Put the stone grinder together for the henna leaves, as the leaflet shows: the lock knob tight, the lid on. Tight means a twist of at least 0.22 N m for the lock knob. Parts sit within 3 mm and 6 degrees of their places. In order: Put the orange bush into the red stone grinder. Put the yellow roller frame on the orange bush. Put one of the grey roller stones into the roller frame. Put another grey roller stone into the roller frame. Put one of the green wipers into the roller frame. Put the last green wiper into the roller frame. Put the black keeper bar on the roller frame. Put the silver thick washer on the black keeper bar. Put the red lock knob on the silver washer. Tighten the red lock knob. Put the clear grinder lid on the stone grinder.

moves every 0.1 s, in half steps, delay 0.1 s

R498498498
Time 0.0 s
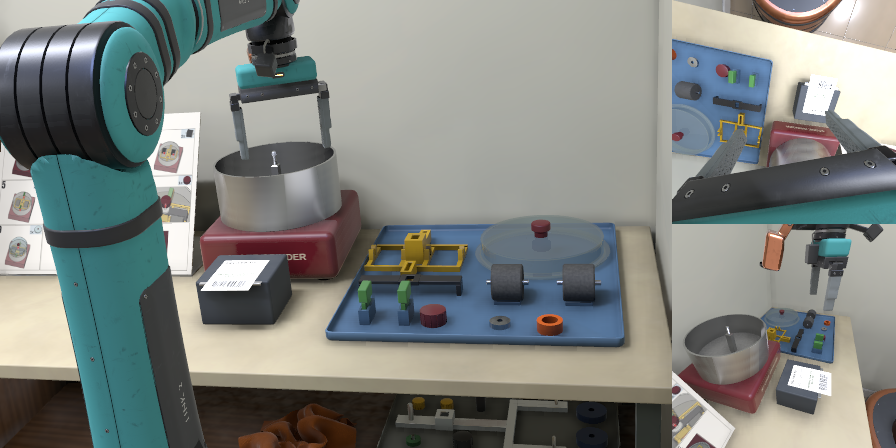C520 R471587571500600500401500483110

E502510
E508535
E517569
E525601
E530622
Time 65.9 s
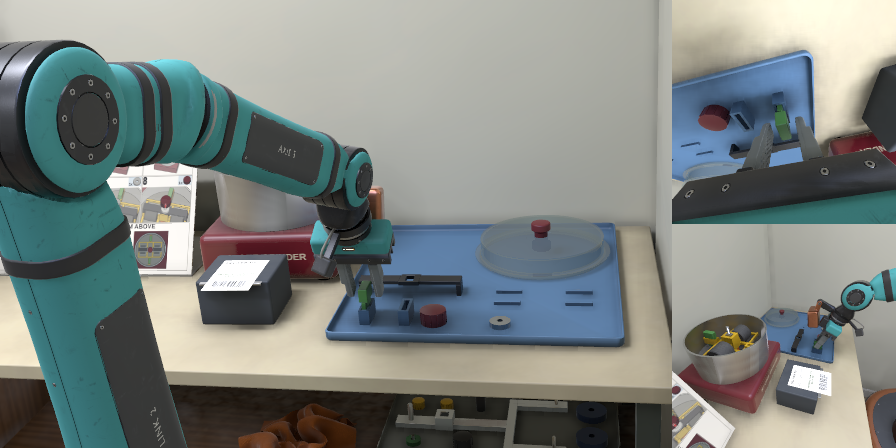C520 R495643562510592539403500525032

hold
hold
hold
hold
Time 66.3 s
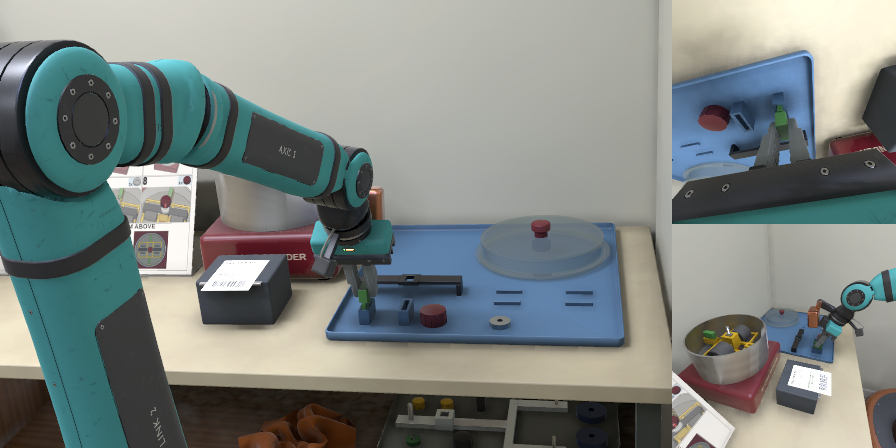C520 R495643562510592539403500525013

hold
R498480499
R498464499
R498446499
R498438500
R491422513
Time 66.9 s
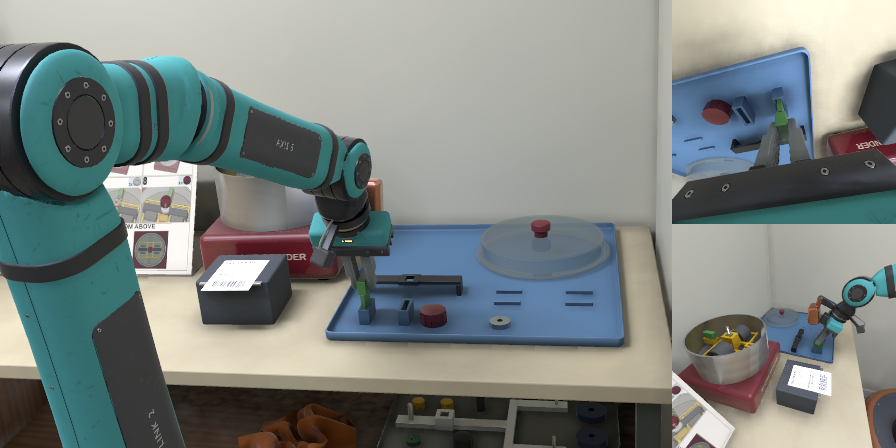C520 R494638562510592539403500525013

R480408528
R465392550
R453386567500498500500
R442386582
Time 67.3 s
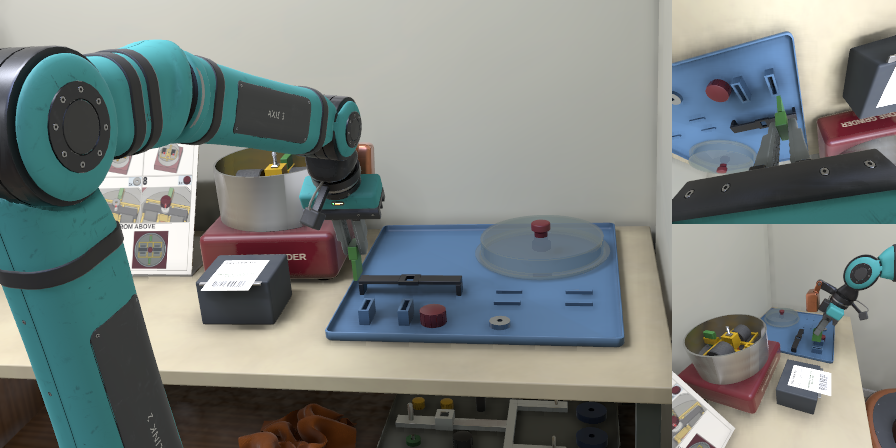C520 R492624566510592539403500525013

R435388590
R430396597500498502500
R427400601
R426412606502496501500
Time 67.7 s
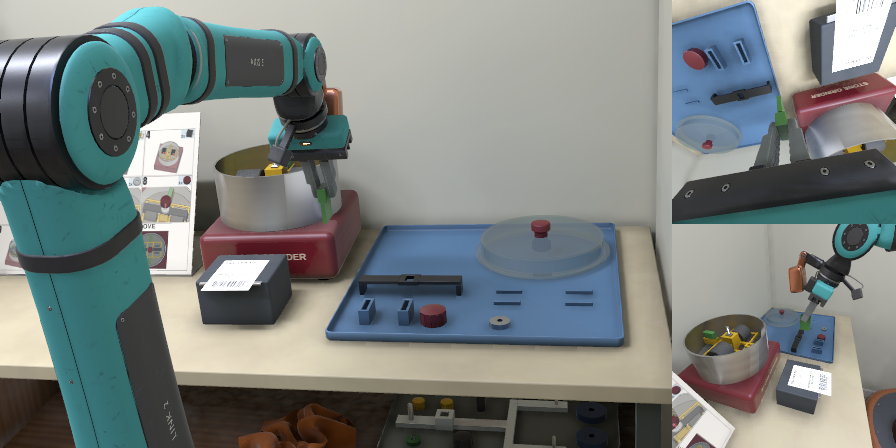C520 R481605581510592538403501524013

R422420608
R422440610
R423460607500498500500
R431488595
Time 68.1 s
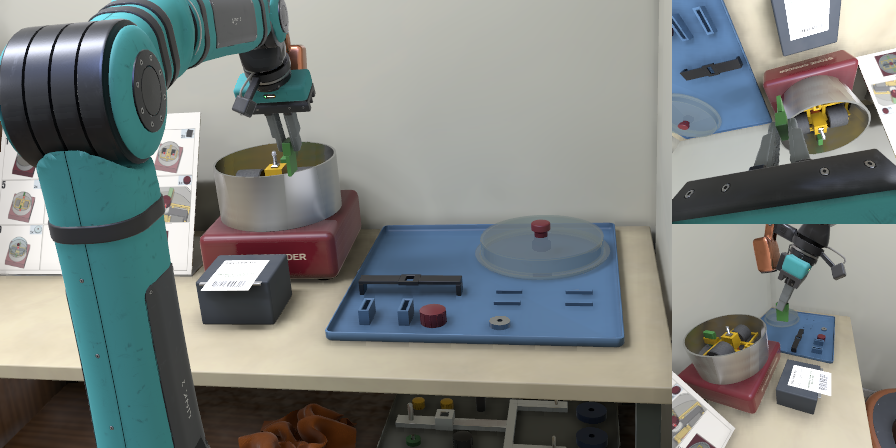C520 R469592599509592539403500523013

R443514578
R459542556502498502500
R471562539
R482566522
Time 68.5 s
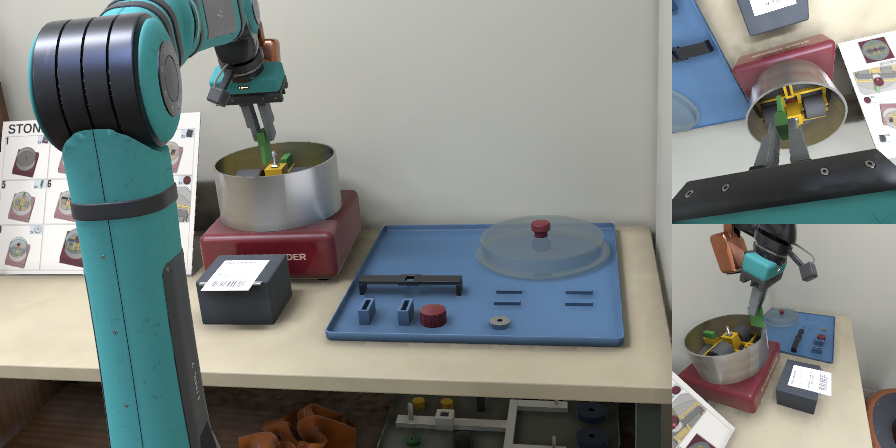C520 R459593614509592538402500522013

R490556510
R496534501
hold
R500502498
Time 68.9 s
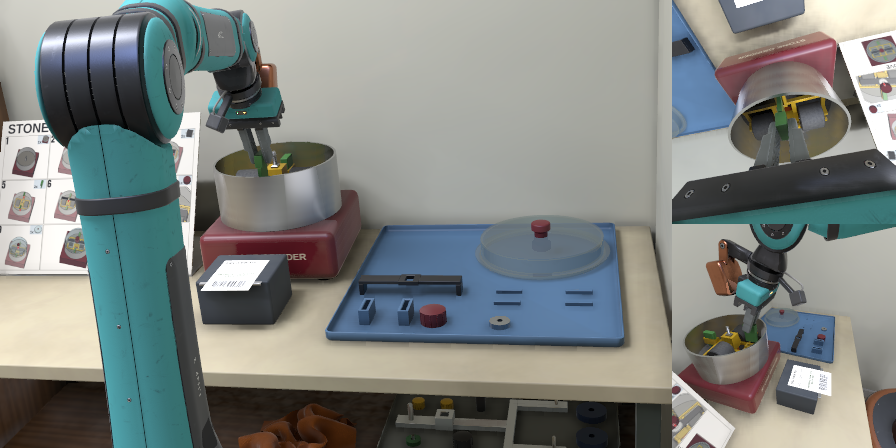C520 R456603617508592539402500522013

hold
hold
R500500498502498500500
R500502498
R500506498
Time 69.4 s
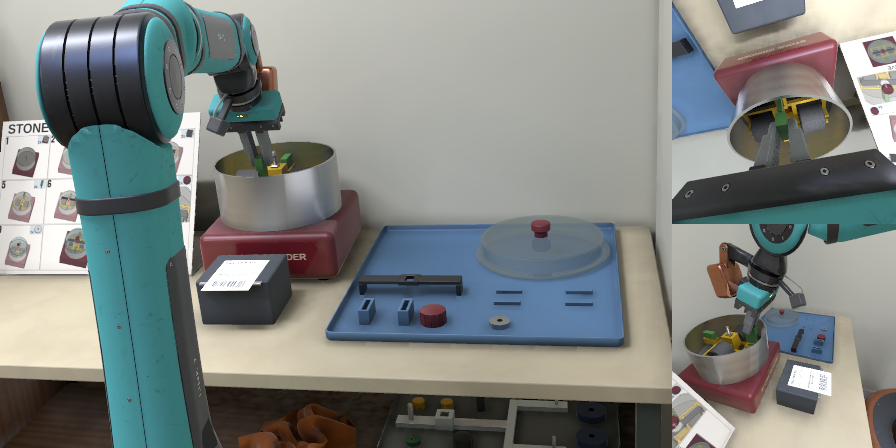C520 R456603617508592539402500521013

R500508498
R499510496
R499512496
R499516496502500500500
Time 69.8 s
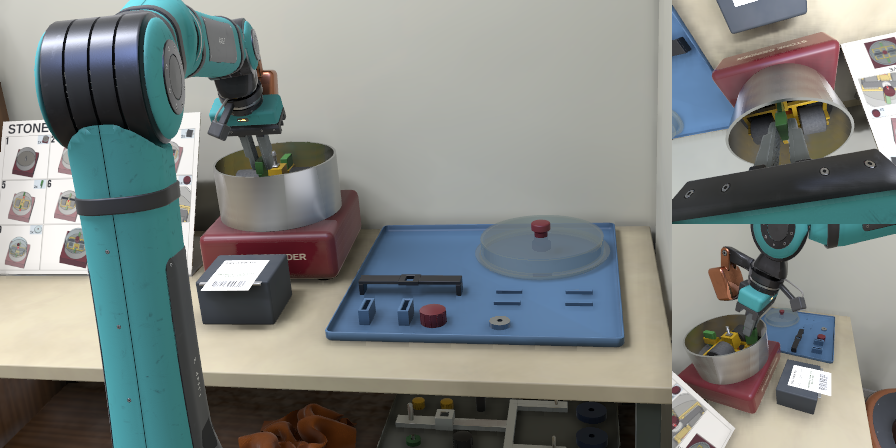C520 R456605617508591540402500521013

R500520498
R500526498
R498530498500502500500
R498528498
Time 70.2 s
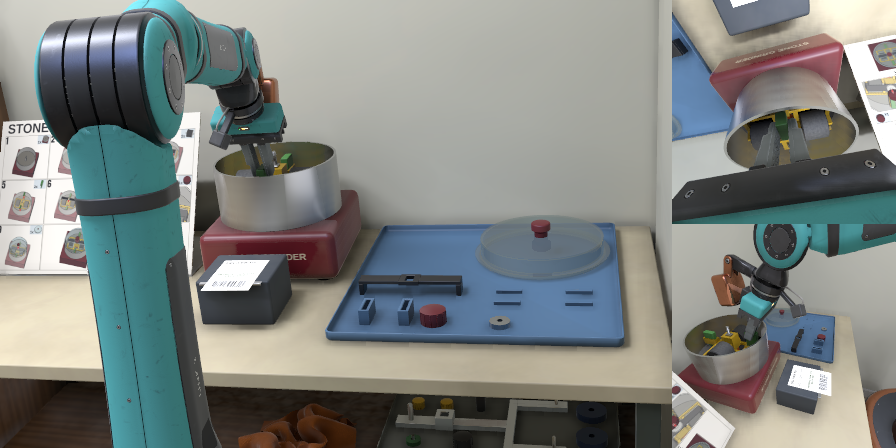C520 R456609617508591541402500521013

R498522498
R500514498
R500508498
R500504498
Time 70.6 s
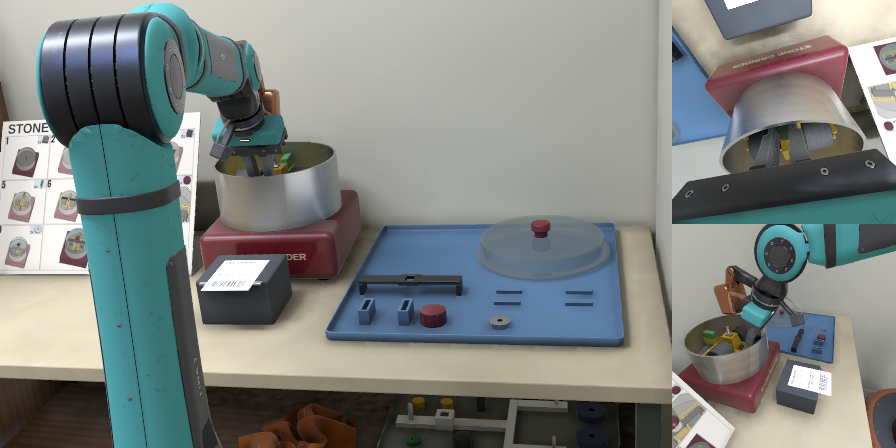C520 R456613617508591540402500522013

R500502498
hold
hold
hold
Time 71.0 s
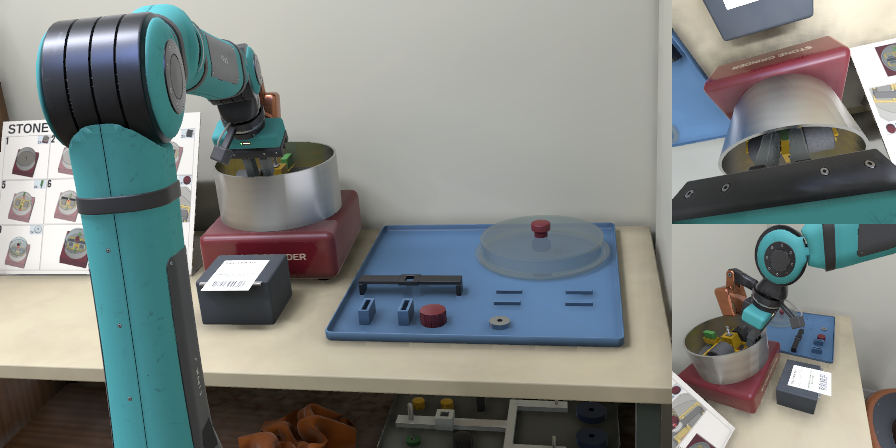C520 R456614617508591540402500522013

R500498498500500500510
R500498498500500500508
hold
hold
